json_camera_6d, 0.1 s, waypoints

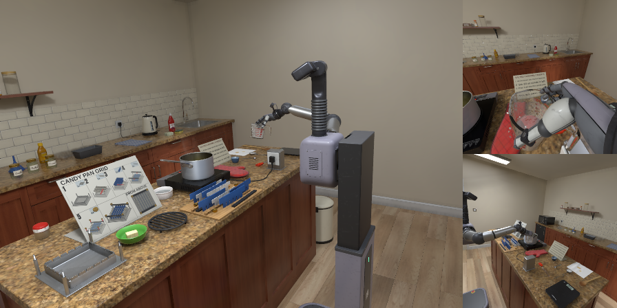R 175 -178 1986, -68 73 -3, -30 -24 92, 81, tips 12 -11 103, 18 90 104, 3 87 106, -11 83 104. Base. Camera 657, -8 -96 -26
{"arm": {"position": [0.175, -0.178, 1.986], "rotation": [-0.666, -0.641, -0.382, -0.297, -0.242, 0.924], "gripper": 0.081, "thumb": [0.012, -0.011, 0.103], "index": [0.018, 0.090, 0.104], "middle": [0.003, 0.087, 0.106], "ring": [-0.011, 0.083, 0.104]}, "base": [0.000, 0.000, 0.000]}

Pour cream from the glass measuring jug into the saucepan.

{"arm": {"position": [0.223, -0.179, 2.033], "rotation": [-0.696, -0.677, -0.237, -0.066, -0.268, 0.961], "gripper": 0.072, "thumb": [0.012, 0.020, 0.107], "index": [0.017, 0.068, 0.108], "middle": [0.004, 0.077, 0.106], "ring": [-0.010, 0.078, 0.105]}, "base": [0.000, 0.000, 0.000]}
